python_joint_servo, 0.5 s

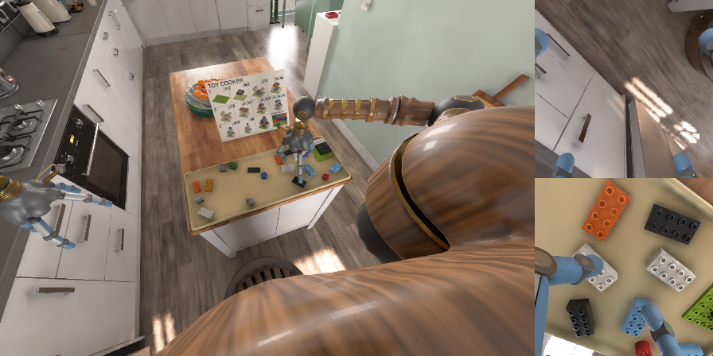R joints 74 82 -107 120 -106 79 -22, 541 -378 70, 0 -1 -100, -33 -94 1, 67, tips 0 -44 179, 145 0 158, 0 43 179, -143 0 160. L joints 75 106 -112 110 99 -64 120, 579 503 163, 0 0 -100, 0 -100 0, 195, tips 0 110 179, 110 0 179, 0 -110 179, -110 0 179. Torso joints 436. Camera 98 -28 766, 48 -22 -85, -42 -91 0
right.servo_j([1.290, 1.438, -1.869, 2.096, -1.848, 1.385, -0.382])
right.gripper.move(0.067)
right.move_thumb(0.000, -0.044, 0.179)
right.move_index(0.145, 0.000, 0.158)
right.move_middle(0.000, 0.043, 0.179)
right.move_ring(-0.143, 0.000, 0.160)
left.servo_j([1.312, 1.847, -1.957, 1.914, 1.720, -1.123, 2.086])
left.gripper.move(0.195)
left.move_thumb(0.000, 0.110, 0.179)
left.move_index(0.110, 0.000, 0.179)
left.move_middle(0.000, -0.110, 0.179)
left.move_ring(-0.110, 0.000, 0.179)
torso.move(0.436)

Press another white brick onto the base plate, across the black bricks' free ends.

right.servo_j([1.247, 1.418, -1.874, 2.151, -1.867, 1.405, -0.233])
right.gripper.move(0.069)
right.move_index(0.146, 0.000, 0.158)
right.move_middle(0.000, 0.044, 0.179)
right.move_ring(-0.147, 0.000, 0.156)
